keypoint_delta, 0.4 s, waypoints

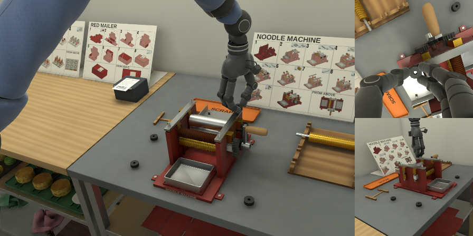R 136 577 992, 0 100 0, -84 0 -55, 15, tips 0 -19 175, 15 19 177, -15 18 177. Base. Camera 760, -6 52 85, 99 11 0

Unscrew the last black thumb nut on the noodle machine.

R498499499475499502526500501t500525488i500480492m500482492 B500500500
